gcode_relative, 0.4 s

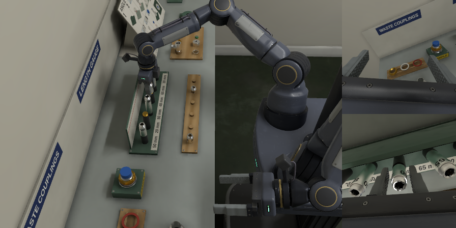R 589 -252 89, 0 0 -100, -17 -99 0, 37. L 322 342 321, 98 -7 -21, -15 -89 -43, 110. Base. Camera 374 743 1047, 9 -66 -74, -100 -8 -5

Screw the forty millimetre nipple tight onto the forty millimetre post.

T1 G91 G1 X0.5 Y0.0 Z-0.4 A0.0 B0.1 C3.9 S17.0
